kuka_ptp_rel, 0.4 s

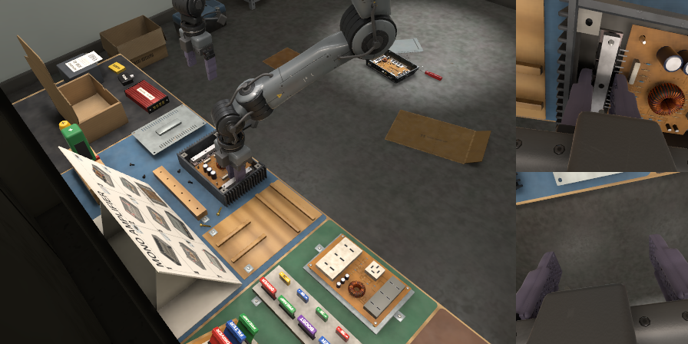R joints -53 12 -12 124 8 -70 9, 110 -220 172, 0 0 -100, 0 -100 0, 94. L joints -14 5 -33 80 9 -65 25, 247 91 38, 1 1 -100, 0 -100 -1, 22. Torso joints 767. Base. Camera 645 706 868, -40 -53 -75, -74 66 -7

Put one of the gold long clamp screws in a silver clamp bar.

R: PTP_REL {A1 1.80, A2 0.01, A3 -0.02, A4 0.11, A5 -0.64, A6 0.42, A7 -0.53}
R: GRIP(54.0)
L: PTP_REL {A1 -1.85, A2 2.06, A3 -0.23, A4 6.73, A5 0.53, A6 -3.61, A7 -0.61}
L: GRIP(18.2)
